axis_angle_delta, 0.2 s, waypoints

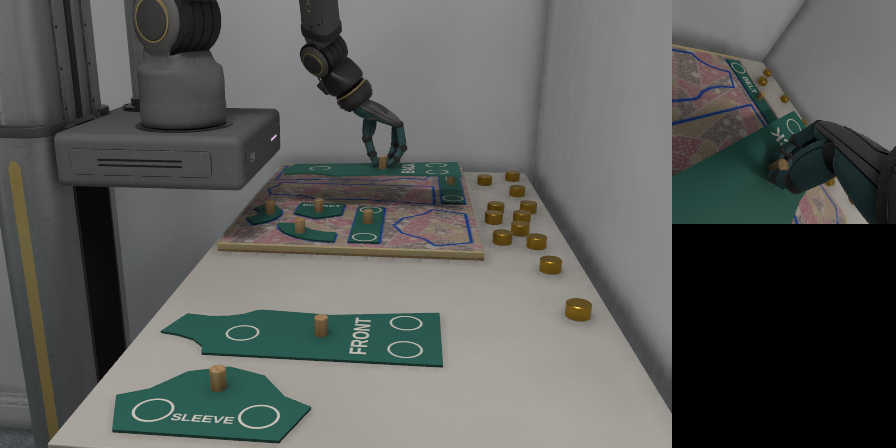R 362 171 91, 0 0 -100, 97 25 0, 9, tips 12 28 104, 18 49 106, 3 50 105. Base. Camera 423 -1047 365, -11 94 -31, 99 12 0

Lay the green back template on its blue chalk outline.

position: -3.2 5.7 -1.5; rotation: 0.41 0.04 -0.91 1.1; gripper: 0.0; thumb: 0.1 0.9 -0.3; index: 0.0 -0.7 -0.3; middle: 0.0 -0.2 0.0
base: 0.0 0.0 0.0
